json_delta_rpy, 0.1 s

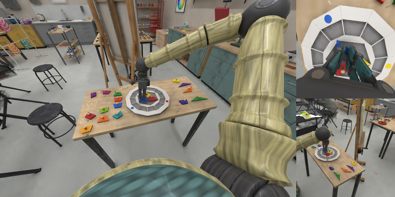R 653 -185 867, -2 7 -100, 96 -28 -4, 13. Base. Head -21 43. Camera 128 -30 1349, 68 -26 -68, -36 -93 0

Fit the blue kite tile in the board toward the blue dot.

{"arm": {"position": {"x": -0.3, "y": -1.3, "z": -2.6}, "rotation": {"roll": -0.3, "pitch": 0.7, "yaw": 0.0}, "grip": 0.00}}
